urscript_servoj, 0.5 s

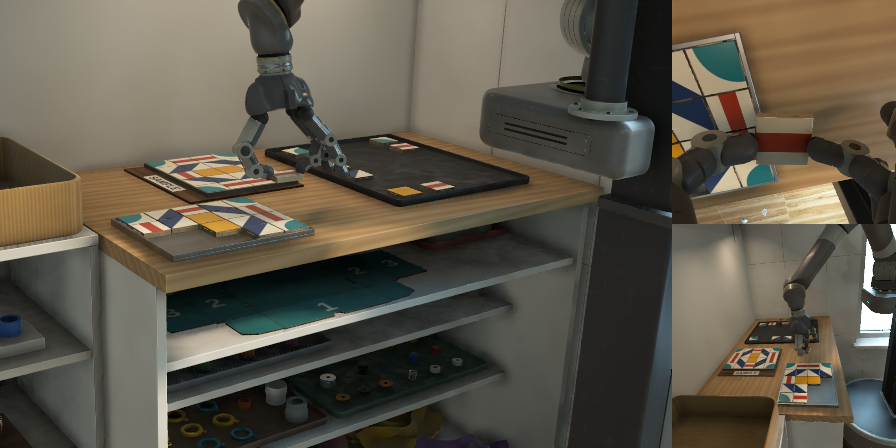R joints -56 44 -29 104 12 54 103, 484 274 74, -10 -8 -99, -24 -96 10, 41, tips 0 -34 158, 30 95 176, 0 30 161, -30 95 176. Torso joints 766. Base. Camera -820 1243 498, 73 -61 -30, -63 -78 4
servoj([-0.9700, 0.7615, -0.4986, 1.8202, 0.2024, 0.9499, 1.7953])
rq_move(187)
set_thumb([0.000, -0.034, 0.158])
set_index([0.030, 0.095, 0.176])
set_middle([0.000, 0.030, 0.161])
set_ring([-0.030, 0.095, 0.176])
set_torso([0.766])
set_base([0.000, 0.000, 0.0000])

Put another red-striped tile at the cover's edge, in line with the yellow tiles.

servoj([-1.1303, 0.8439, -0.4443, 1.6934, 0.1566, 1.0328, 1.8804])
rq_move(211)
set_thumb([0.000, -0.026, 0.155])
set_index([0.030, 0.094, 0.177])
set_middle([0.000, 0.017, 0.156])
set_ring([-0.030, 0.096, 0.176])
